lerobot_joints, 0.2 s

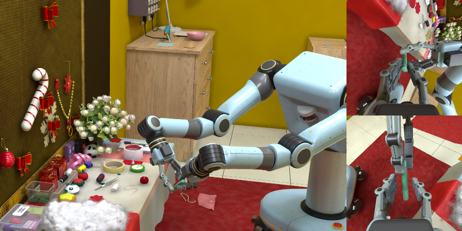R joints 86 -4 44 42 -101 -72, 745 -43 123, -8 68 -73, 99 -4 -14, 39. L joints 91 -8 37 45 -98 5, 746 -13 151, -11 -73 -67, -12 -66 74, 14. Torso joints 10. Camera 1718 1274 883, -56 -78 -30, -82 57 4
{"right_j1.pos": 86.1, "right_j2.pos": -4.1, "right_j3.pos": 44.1, "right_j4.pos": 41.9, "right_j5.pos": -101.3, "right_j6.pos": -72.2, "right_grip.pos": 38, "left_j1.pos": 90.7, "left_j2.pos": -8.0, "left_j3.pos": 37.1, "left_j4.pos": 44.7, "left_j5.pos": -98.1, "left_j6.pos": 5.0, "left_grip.pos": 14, "t1.pos": 9.9}

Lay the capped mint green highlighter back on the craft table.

{"right_j1.pos": 87.3, "right_j2.pos": -4.4, "right_j3.pos": 42.7, "right_j4.pos": 41.0, "right_j5.pos": -101.2, "right_j6.pos": -72.8, "right_grip.pos": 0, "left_j1.pos": 90.7, "left_j2.pos": -8.0, "left_j3.pos": 37.0, "left_j4.pos": 44.8, "left_j5.pos": -98.1, "left_j6.pos": 5.0, "left_grip.pos": 0, "t1.pos": 9.9}
